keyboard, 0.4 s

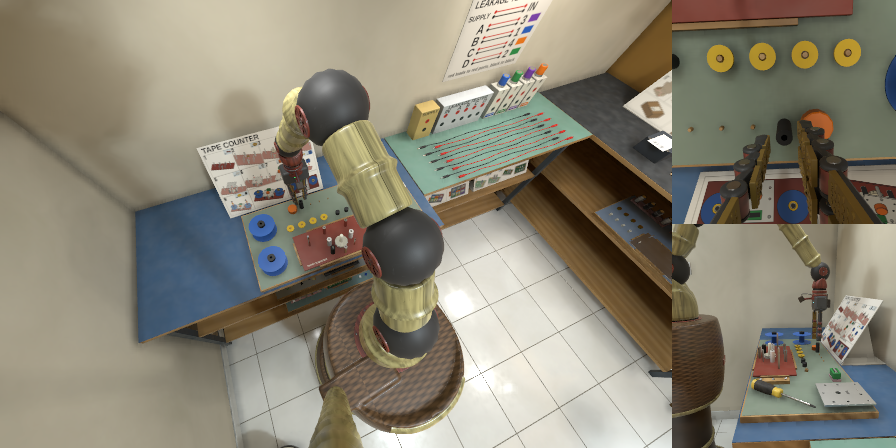R -143 828 588, 0 100 0, -93 0 -38, 27. Camera 1728, 0 87 49, 100 0 0

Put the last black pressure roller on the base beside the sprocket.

> f22
